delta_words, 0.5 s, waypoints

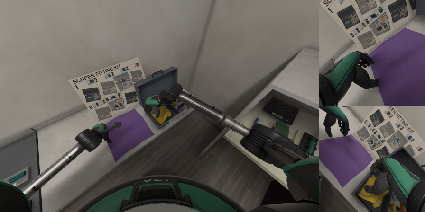R -40 484 352, -2 100 -3, -83 1 56, 54, tips 15 12 124, 21 81 125, 4 81 126, -13 82 122, -28 84 110. L -280 552 247, 5 100 4, 56 0 -83, 54, tips 15 -13 124, 21 -81 125, 4 -82 126, -13 -82 122, -28 -84 110. Base. Camera 605, 0 77 64, 100 0 0

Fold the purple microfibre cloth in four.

R left 82 down 64 away 15 ccw 2 tipleft 1 open 1t500501500i500499500m500500500r500500500l500500500 L right 0 tipaway 0 close 1t500500500i500500500r500500500l500500500 B500500499
